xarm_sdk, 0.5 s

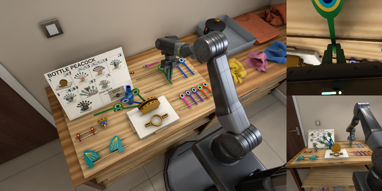R 591 16 53, -46 21 -86, -4 -98 -22, 9. Base. Camera 62 513 944, 46 -27 -85, -48 -88 2
arm.set_servo_cartesian([590.7, 15.7, 53.4, -166.0, 27.0, 4.0])
arm.set_gripper_position(67)
base.move(0.0, 0.0, 0.0)

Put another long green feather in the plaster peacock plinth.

arm.set_servo_cartesian([558.1, 50.4, 77.6, -131.2, 14.7, 2.3])
arm.set_gripper_position(0)
base.move(-0.1, 0.1, 0.0)
